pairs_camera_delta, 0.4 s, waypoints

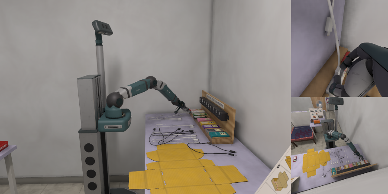R 430 145 1897, 84 54 9, 0 -15 99, 3, tips 19 34 106, 18 57 108, 7 45 63. Base. Camera 580, -3 -98 -20

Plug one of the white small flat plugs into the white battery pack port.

position x=+4 y=+1 z=+0 rotation rx=+0.2 ry=+0.2 rz=+0.0 grip=-3 thumb thumb_x=+0 thumb_y=+16 thumb_z=-9 index index_x=+3 index_y=-14 index_z=-8 middle middle_x=+0 middle_y=+0 middle_z=+0 | base forward=+0 left=+0 turn_left=+0.0
